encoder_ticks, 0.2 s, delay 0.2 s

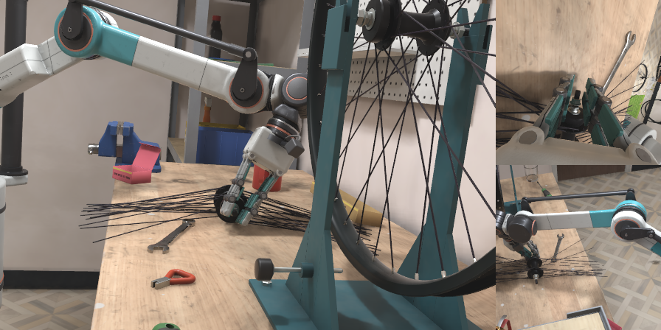R joints -17 61 103 -23 108 -119, 788 133 41, -19 -44 -88, -69 -57 44, 23. Torso joints 18. Camera 1303 -673 275, -52 84 -15, 84 54 10
1857,2738,3215,1792,3277,690,23,18

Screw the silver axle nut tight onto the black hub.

1901,2529,3354,1937,2989,728,23,18
